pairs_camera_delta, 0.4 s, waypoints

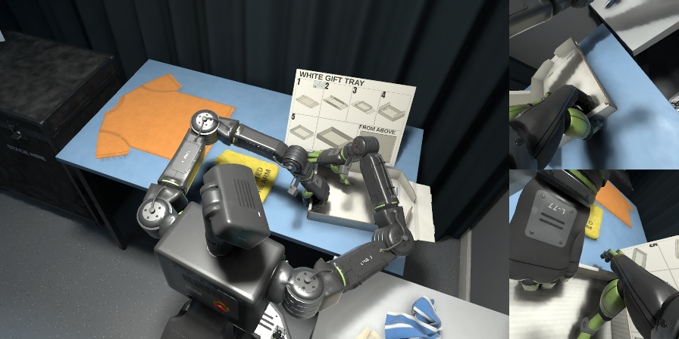R 250 25 1333, 3 66 75, -83 -41 39, 96, tips 15 -36 106, 21 130 107, 4 130 108, -13 131 105, -30 124 84. L 192 121 1283, -14 59 80, -96 -27 3, 4, tips 16 -36 123, 23 -54 124, 5 -56 123, -12 -54 120, -27 -56 109. Base. Camera 1892, 1 -63 -78

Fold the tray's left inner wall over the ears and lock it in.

R: position x=+0 y=+16 z=+19 thumb thumb_x=+0 thumb_y=+0 thumb_z=+0 index index_x=+0 index_y=+0 index_z=-1 middle middle_x=+0 middle_y=+0 middle_z=+0 ring ring_x=+0 ring_y=+0 ring_z=+0 little little_x=+0 little_y=+1 little_z=-1 | L: position x=-1 y=+4 z=+3 rotation rx=-0.1 ry=+0.0 rz=+0.5 grip=-4 thumb thumb_x=-2 thumb_y=-26 thumb_z=-11 index index_x=-3 index_y=+20 index_z=-11 middle middle_x=+0 middle_y=+1 middle_z=+0 ring ring_x=+1 ring_y=+4 ring_z=-2 little little_x=+0 little_y=+0 little_z=+0 | base forward=+0 left=+0 turn_left=+0.0
